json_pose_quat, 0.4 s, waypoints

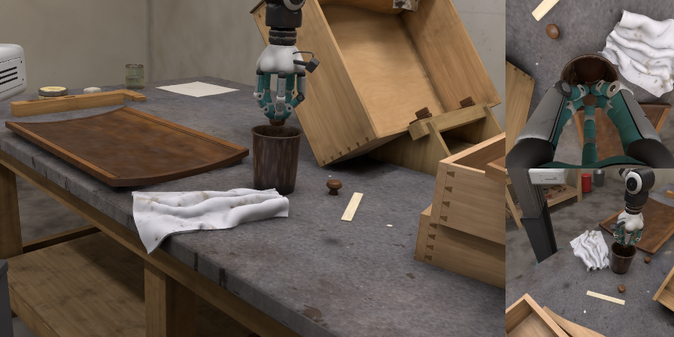R 465 -536 181, 0 1 -100, 25 97 1, 14, tips 0 -15 146, 15 -5 146, 9 12 146, -9 12 146, -15 -5 146. Camera -744 -503 449, 95 1 -32, 3 -100 4
{"arm": {"position": [0.465, -0.536, 0.181], "rotation": [0.000, 0.126, 0.992, 0.003], "gripper": 0.014, "thumb": [0.000, -0.015, 0.146], "index": [0.015, -0.005, 0.146], "middle": [0.009, 0.012, 0.146], "ring": [-0.009, 0.012, 0.146], "little": [-0.015, -0.005, 0.146]}}

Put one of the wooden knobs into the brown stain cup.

{"arm": {"position": [0.463, -0.536, 0.180], "gripper": 0.000, "thumb": [0.000, -0.009, 0.143], "index": [0.006, -0.002, 0.141], "middle": [0.003, 0.005, 0.141], "ring": [-0.003, 0.004, 0.141], "little": [-0.007, -0.003, 0.142]}}
